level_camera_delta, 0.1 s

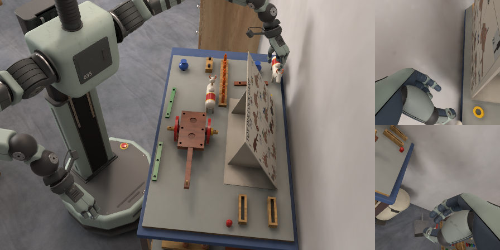R -265 986 464, 6 100 -5, 80 -8 -59, 18, tips 13 24 105, 19 55 106, 5 54 106, -9 33 55. L 357 967 1078, -1 100 0, -64 -1 77, 25, tips 12 -13 105, 13 -65 106, 6 -37 62, -8 -34 56. Base. Camera 1171, 1 78 62, 100 -2 0

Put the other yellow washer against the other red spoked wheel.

R500499501500500500501t500500500i500500500m499499500r500500500 L505552504500500500501t500500500i500500500m500500499r500500500 B500500500
